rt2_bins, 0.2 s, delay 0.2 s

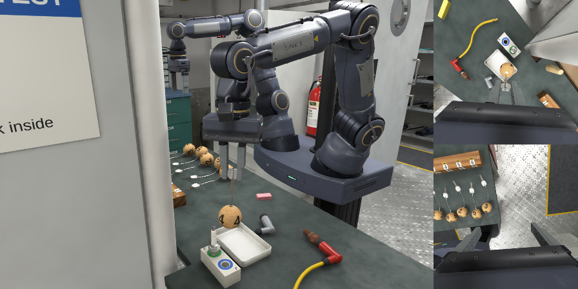R 403 -379 1155, 0 0 -100, 0 -100 0, 110. L 558 271 1073, 2 2 -100, 70 -71 0, 21. Camera 850 729 1322, -46 -83 -32, -87 49 -2

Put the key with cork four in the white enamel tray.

0 128 128 128 128 128 128 0 126 136 112 126 129 134 255
